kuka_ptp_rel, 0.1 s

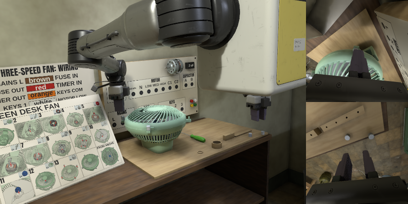R joints 43 91 -85 123 64 -56 -124, 275 -459 103, 0 0 -100, -26 -96 0, 27. L joints 84 10 -102 60 91 -76 92, 634 41 189, 0 0 -100, 65 -76 0, 0. Torso joints 431. Base. Camera -314 591 431, 77 -60 -20, -62 -78 -6

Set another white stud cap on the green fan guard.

R: PTP_REL {A1 -0.77, A2 0.00, A3 -0.49, A4 -1.75, A5 0.35, A6 1.76, A7 -1.46}
L: GRIP(0.3)
